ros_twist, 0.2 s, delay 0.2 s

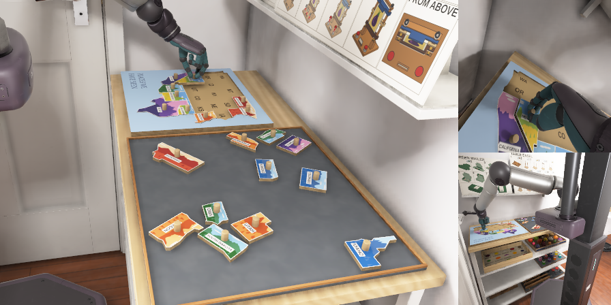R 612 361 38, 9 -2 -100, 96 -28 9, 3, tips 15 37 125, 24 55 126, 6 56 125, -10 43 56, -22 41 51. Base. Camera 165 -879 511, 37 79 -49, 92 -39 6

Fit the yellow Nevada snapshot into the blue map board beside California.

twist: {linear: {x: -0.001, y: 0.001, z: -0.007}, angular: {x: 0.00, y: 0.00, z: 0.00}}
gripper: {position: 0.000}
thumb: {thumb_x: 0.000, thumb_y: 0.000, thumb_z: 0.000}
index: {index_x: 0.000, index_y: 0.000, index_z: 0.000}
middle: {middle_x: 0.000, middle_y: 0.000, middle_z: 0.000}
ring: {ring_x: 0.000, ring_y: 0.000, ring_z: 0.000}
little: {little_x: 0.000, little_y: 0.000, little_z: 0.000}
cmd_vel: {linear: {x: 0.000, y: 0.000}, angular: {z: 0.00}}
